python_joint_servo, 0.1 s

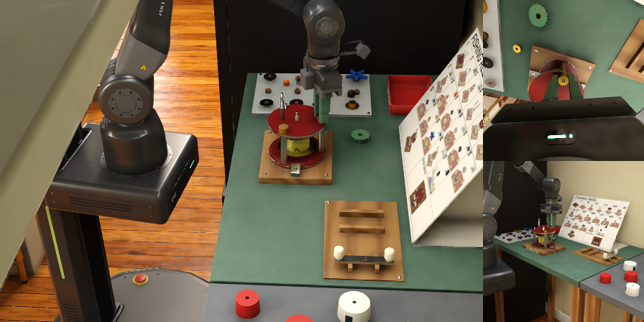R joints -20 27 97 0 56 168, 477 79 115, 0 0 -100, 52 -85 0, 20. Torso joints 464. Base. Camera 729 -1367 1041, -24 78 -58, 96 26 -4
arm.servo_j([-0.343, 0.469, 1.698, -0.001, 0.977, 2.935])
arm.gripper.move(0.020)
torso.move(0.464)
base.move(0.000, 0.000, 0.000)

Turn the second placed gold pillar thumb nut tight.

arm.servo_j([-0.344, 0.470, 1.698, -0.001, 0.977, 2.928])
arm.gripper.move(0.034)
